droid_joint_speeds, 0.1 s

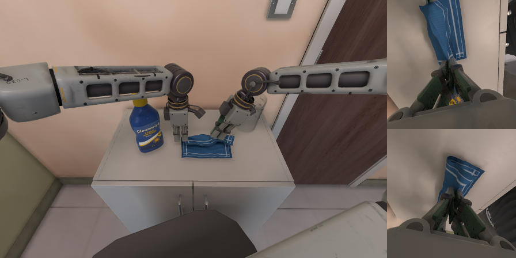R joints -41 111 32 120 -67 54 -40, 493 -267 85, 11 38 -92, -96 28 0, 2. L joints 103 1 -108 78 107 -75 146, 535 -134 75, 0 0 -100, -96 28 0, 2. Torso joints 252. Camera 104 -30 542, 68 -24 -70, -33 -94 0

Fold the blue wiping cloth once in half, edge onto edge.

[-0.03, -0.04, -0.22, 0.19, -0.35, -0.30, 0.36, 0.96, -0.14, 0.02, -0.08, 0.08, -0.14, 0.13, -0.06, 0.97, 0.000]
